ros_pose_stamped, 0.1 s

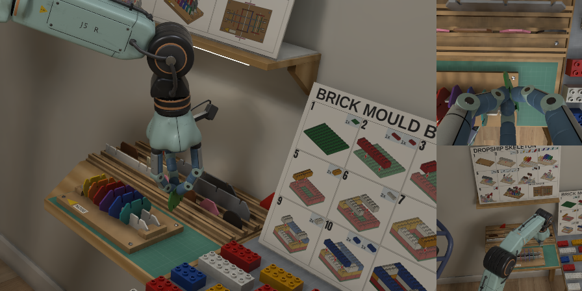R 584 -65 849, 12 7 -99, 0 -100 -7, 0, tips 0 -6 146, 7 6 146, -6 1 145. Base. Camera 338 -958 1322, 31 87 -39, 95 -29 10
pose: {position: {x: 0.5842, y: -0.0646, z: 0.8491}, orientation: {x: -0.997, y: 0.004, z: -0.062, w: 0.036}}
gripper: {position: 0.0000}
thumb: {thumb_x: 0.0000, thumb_y: -0.0061, thumb_z: 0.1462}
index: {index_x: 0.0066, index_y: 0.0061, index_z: 0.1456}
middle: {middle_x: -0.0060, middle_y: 0.0010, middle_z: 0.1448}
base: {forward: 0.0000, left: 0.0000, turn_left: 0.000}

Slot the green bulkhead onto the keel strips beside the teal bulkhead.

pose: {position: {x: 0.5609, y: -0.0670, z: 0.8480}, orientation: {x: -0.996, y: 0.083, z: -0.034, w: 0.026}}
gripper: {position: 0.0269}
thumb: {thumb_x: 0.0000, thumb_y: 0.0171, thumb_z: 0.1300}
index: {index_x: -0.0197, index_y: -0.0119, index_z: 0.1235}
middle: {middle_x: 0.0211, middle_y: -0.0120, middle_z: 0.1227}
base: {forward: -0.0001, left: 0.0001, turn_left: 0.000}
